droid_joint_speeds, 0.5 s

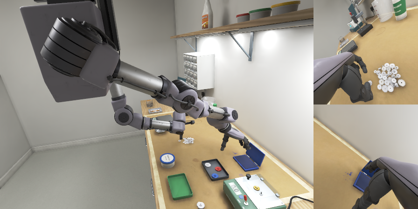R joints 50 -21 12 139 32 -139, 619 71 984, 0 0 -100, 100 0 0, 96, tips 15 -12 123, 26 105 124, 5 106 125, -16 106 122, -40 102 103. L joints 1 -5 72 -44 -75 99, 400 333 930, 1 1 -100, -8 -100 -1, 14, tips 16 -25 109, 23 -65 110, 5 -44 74, -11 -40 66, -27 -38 59. Torso joints 726. Base. Camera 167 -636 1545, 9 93 -35, 99 -14 -10

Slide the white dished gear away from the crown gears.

[0.00, 0.00, 0.00, 0.00, 0.00, 0.00, 0.00, 0.000, 0.000, 0.000, 0.000, 0.000, 0.000, 0.000, 0.000, 0.000, 0.000, 0.000, 0.000, 0.000, 0.000, 0.000, 0.01, 0.00, -0.01, 0.00, -0.01, 0.01, 0.88, 0.002, -0.005, 0.000, -0.001, -0.004, 0.002, 0.000, 0.000, -0.002, 0.000, 0.000, 0.000, 0.000, 0.000, 0.000, 0.000, 0.000, 0.000, 0.000]
